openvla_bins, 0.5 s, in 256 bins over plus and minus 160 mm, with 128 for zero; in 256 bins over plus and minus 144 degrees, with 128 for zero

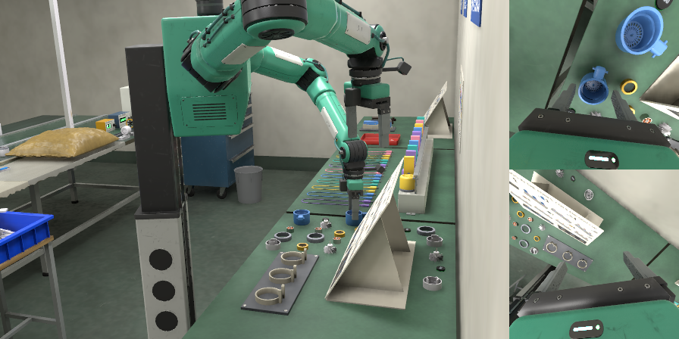R 252 -73 1248, 9 96 28, 40 22 -89, 110. L 330 142 1865, 4 97 26, -2 26 -97, 70. Base. Camera 684, -5 -96 -26

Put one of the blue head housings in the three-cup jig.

128 128 128 128 128 128 255 126 120 122 128 128 128 105 128 128 128
